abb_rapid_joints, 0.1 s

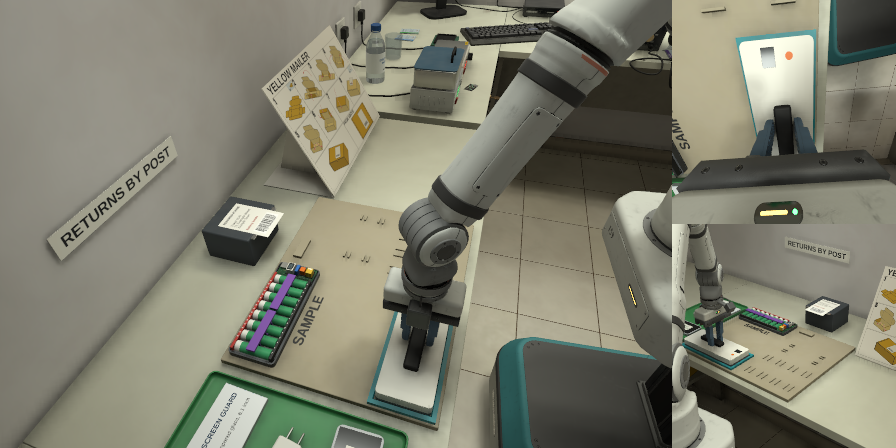R joints -29 38 109 0 33 125, 507 246 805, 0 0 -100, -99 11 0, 28. Torso joints 456. Base. Camera 515 664 1408, 20 -72 -66, -97 -23 -5
MoveAbsJ [-28.9,38.0,108.9,-0.2,33.0,125.3], vmax, fine, tool0;
g_MoveTo 27.9;
Set_torso [455.9];
Set_base [0.0,0.0,0.0];

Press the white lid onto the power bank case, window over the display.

MoveAbsJ [-28.9,37.9,108.9,-0.1,33.2,125.3], vmax, fine, tool0;
g_MoveTo 37.9;
Set_base [-0.1,0.0,0.0];
